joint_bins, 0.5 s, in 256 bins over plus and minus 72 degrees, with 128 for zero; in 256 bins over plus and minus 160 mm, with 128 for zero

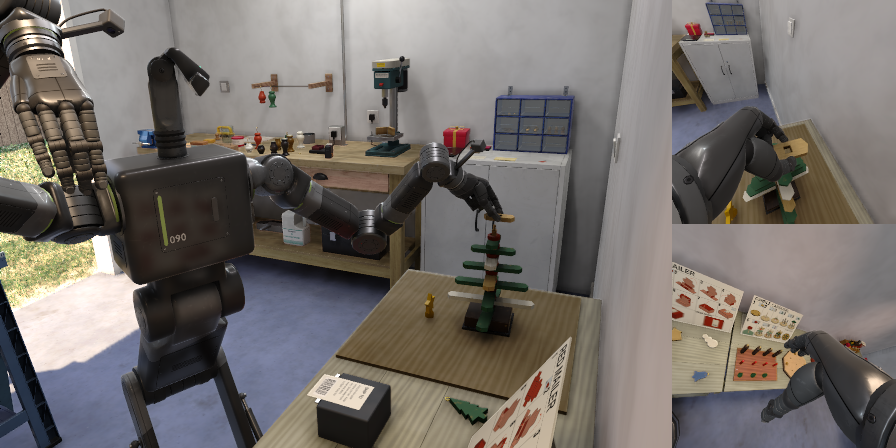R joints 123 45 -66 86 -95 111 -141, 439 -261 603, 0 0 -100, 100 0 0, 96, tips 15 -12 123, 21 106 124, 4 106 125, -13 107 122, -28 104 102. L joints 14 50 30 109 1 -109 94, 355 665 319, 56 28 -78, 45 -89 0, 13, tips 15 -27 124, 15 -66 125, 7 -45 63, -10 -43 56, -22 -41 51. Torso joints 355. Base. Camera 1117 -381 739, -77 55 -33, 60 80 -4

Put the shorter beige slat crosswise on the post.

128 128 128 128 128 128 128 255 128 128 128 128 128 128 128 128 128 128 128 128 128 128 128 125 126 130 129 124 127 130 0 128 128 128 128 129 128 128 128 128 128 128 128 128 128 128 128 128 128 128
